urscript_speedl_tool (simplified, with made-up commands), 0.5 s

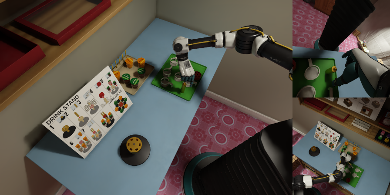R 246 807 644, 0 100 0, 46 0 -89, 61, tips 15 -5 125, 15 98 126, 6 44 75, -10 40 66, -22 39 60. Base. Camera 1745, 0 84 54, 100 0 0

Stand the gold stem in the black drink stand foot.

speedl(in_tool([-0.001, 0.001, 0.008, 0.00, 0.00, 0.00]), a=5)
rq_move(161)
set_thumb([0.000, 0.032, 0.001])
set_index([0.000, -0.037, 0.002])
set_middle([0.000, 0.000, -0.004])
set_ring([0.000, 0.000, -0.002])
set_little([0.001, -0.001, -0.003])
set_base([0.000, 0.000, 0.000])
